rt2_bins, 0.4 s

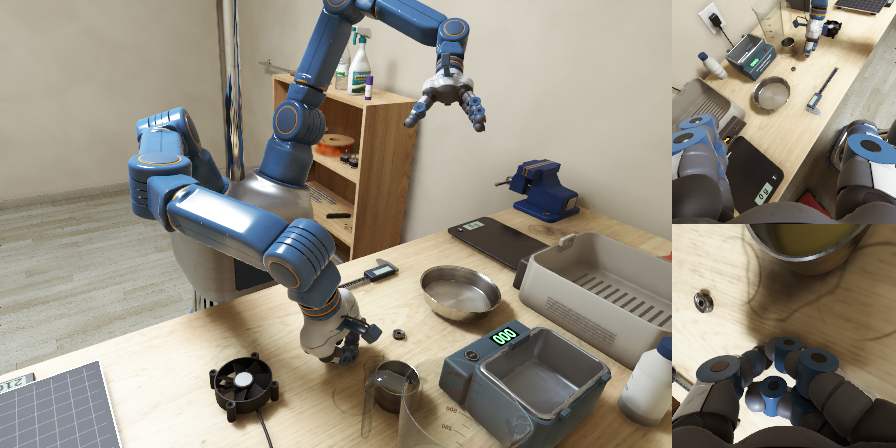R 648 -101 14, 1 37 -93, 30 -89 -35, 0, tips 0 -22 116, 15 -7 110, -16 -19 89. L 444 288 303, 53 -52 -67, -78 -62 -14, 115, tips 0 72 116, 15 -71 117, -15 -71 117. Camera 1033 -416 495, -72 53 -46, 57 82 6

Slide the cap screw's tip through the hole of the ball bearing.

0 128 128 128 128 128 128 255 128 126 129 128 127 127 128 128 128 128 128 128 128 128 128 0 128 128 128 128 128 128 128 128 128
